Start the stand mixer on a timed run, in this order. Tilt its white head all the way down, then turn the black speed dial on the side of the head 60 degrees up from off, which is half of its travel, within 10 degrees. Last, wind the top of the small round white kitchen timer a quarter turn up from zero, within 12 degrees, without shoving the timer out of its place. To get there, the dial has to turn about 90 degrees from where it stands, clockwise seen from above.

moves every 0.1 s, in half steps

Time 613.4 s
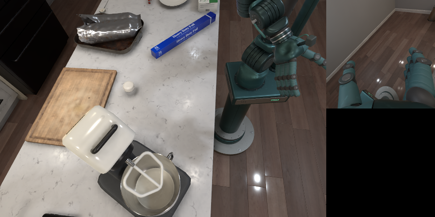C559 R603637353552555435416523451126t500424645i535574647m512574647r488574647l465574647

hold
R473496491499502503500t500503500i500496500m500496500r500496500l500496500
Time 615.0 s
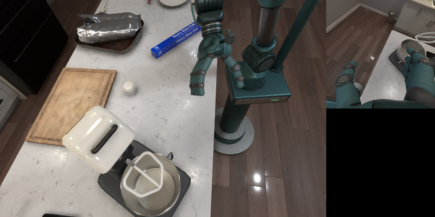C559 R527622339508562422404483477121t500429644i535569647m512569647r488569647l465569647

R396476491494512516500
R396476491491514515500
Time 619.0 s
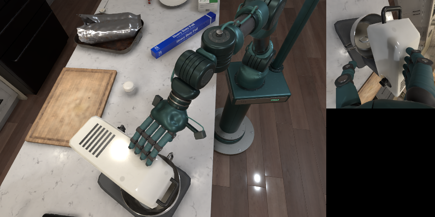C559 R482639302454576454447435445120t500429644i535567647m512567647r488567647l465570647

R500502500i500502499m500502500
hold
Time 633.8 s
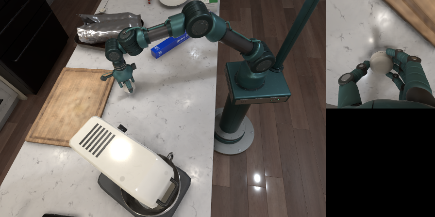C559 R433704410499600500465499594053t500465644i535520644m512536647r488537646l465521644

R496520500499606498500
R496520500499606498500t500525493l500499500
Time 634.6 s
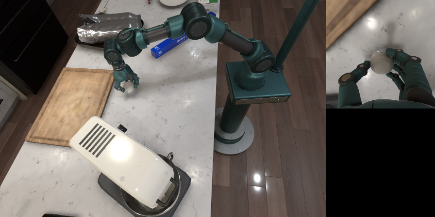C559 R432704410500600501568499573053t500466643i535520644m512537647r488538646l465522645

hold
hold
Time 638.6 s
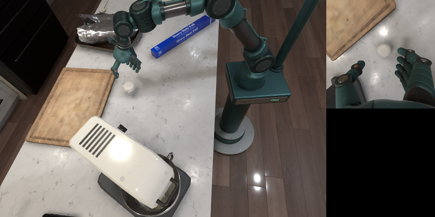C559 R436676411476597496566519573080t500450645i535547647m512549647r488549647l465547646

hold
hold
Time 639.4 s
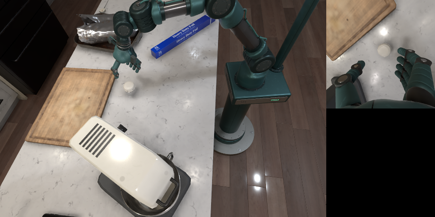C559 R436676411476597496566519573080t500450645i535547647m512549647r488549647l465547646

hold
hold
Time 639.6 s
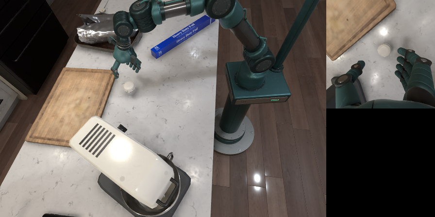C559 R436676411476597496566519573080t500450645i535547647m512549647r488549647l465547646

hold
hold
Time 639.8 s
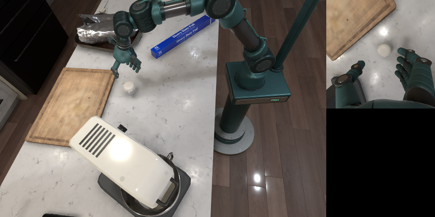C559 R436676411476597496566519573080t500450645i535547647m512549647r488549647l465547646

hold
hold
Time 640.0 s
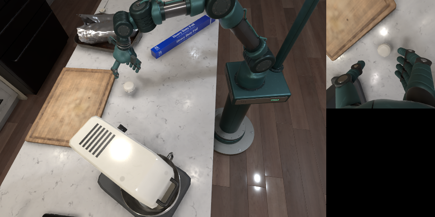C559 R436676411476597496566519573080t500450645i535547647m512549647r488549647l465547646

hold
hold
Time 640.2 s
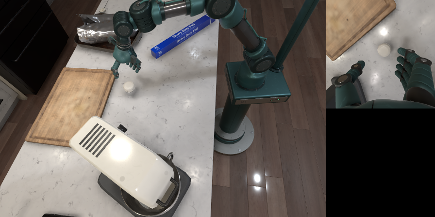C559 R436676411476597496566519573080t500450645i535547647m512549647r488549647l465547646

hold
hold
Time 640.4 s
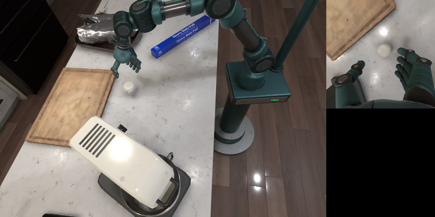C559 R436676411476597496566519573080t500450645i535547647m512549647r488549647l465547646

hold
hold
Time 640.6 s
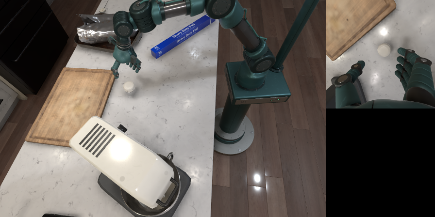C559 R436676411476597496566519573080t500450645i535547647m512549647r488549647l465547646

hold
hold
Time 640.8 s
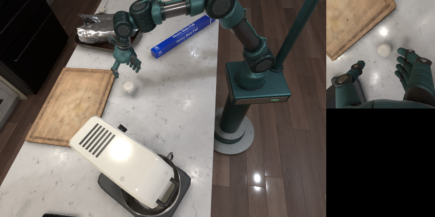C559 R436676411476597496566519573080t500450645i535547647m512549647r488549647l465547646

hold
hold
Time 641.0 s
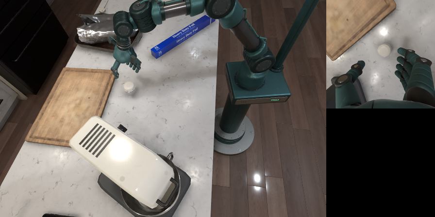C559 R436676411476597496566519573080t500450645i535547647m512549647r488549647l465547646

hold
hold
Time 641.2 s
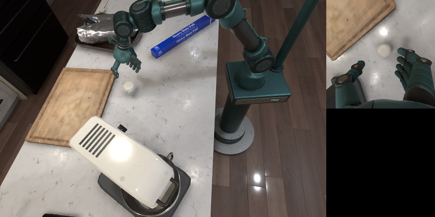C559 R436676411476597496566519573080t500450645i535547647m512549647r488549647l465547646

hold
hold
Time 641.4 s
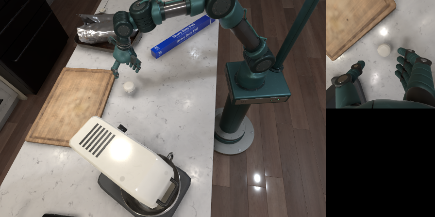C559 R436676411476597496566519573080t500450645i535547647m512549647r488549647l465547646

hold
hold
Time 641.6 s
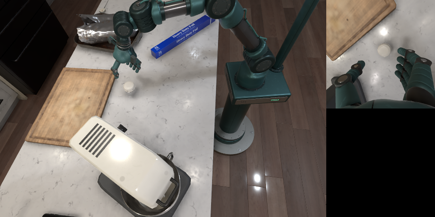C559 R436676411476597496566519573080t500450645i535547647m512549647r488549647l465547646

done
